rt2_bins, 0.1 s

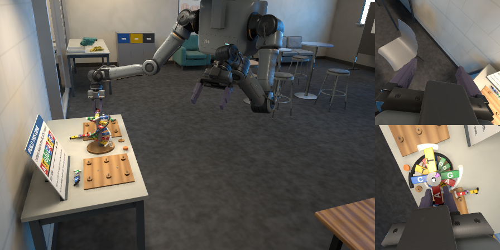R 449 -599 232, 13 16 -98, 79 -62 0, 27. L 573 314 548, 73 18 -65, 24 -97 0, 94. Base. Camera 1301 845 854, -70 -59 -40, -66 75 4

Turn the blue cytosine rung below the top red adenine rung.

0 128 127 134 128 128 128 167 128 128 128 128 128 128 0 128 128 128
